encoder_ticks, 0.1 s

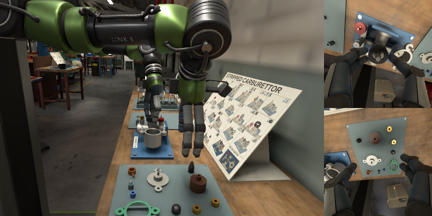R joints 14 4 89 40 -101 81, 480 -248 147, 0 0 -100, 0 -100 0, 99, tips 0 -59 145, 12 57 147, -12 57 147. L joints -24 -6 93 33 -65 121, 409 16 106, -2 1 -100, 26 -96 -1, 45, tips 0 32 145, 12 -30 147, -12 -30 147. Torso joints 826. Base. Camera 388 -641 331, 8 96 -28, 100 -7 6
2204,2097,3058,2498,899,2971,99,0,-59,145,12,57,147,-12,57,147,1776,1985,3103,2428,1313,3423,45,0,32,145,12,-30,147,-12,-30,147,826,0,0,2048

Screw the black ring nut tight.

2204,2097,3057,2498,900,2971,99,0,-59,145,12,58,146,-12,58,146,1718,1948,3139,2207,1486,3843,26,0,28,146,12,-25,147,-12,-24,147,826,0,0,2048
